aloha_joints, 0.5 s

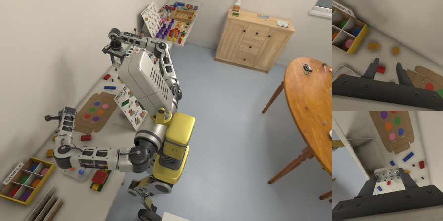R joints 131 49 -121 72 -66 99 -65, 490 -369 1123, 0 0 -100, 99 -13 0, 62. L joints 90 23 -99 78 63 -76 -98, 603 139 914, 44 19 -88, 37 -93 -1, 47. Torso joints 395. Base. Camera -122 568 1892, 16 -65 -74, -93 -34 10
[1.562, 0.404, -1.731, 1.363, 1.096, -1.327, -1.706, 0.43, 2.281, 0.857, -2.114, 1.250, -1.158, 1.733, -1.142, 0.57, 0.395, 0.000, 0.000, 0.000]

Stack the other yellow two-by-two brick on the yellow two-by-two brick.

[1.470, 0.262, -1.715, 0.970, 1.064, -1.034, -2.081, 0.43, 2.281, 0.856, -2.114, 1.250, -1.158, 1.733, -1.142, 0.48, 0.396, 0.000, 0.000, 0.000]
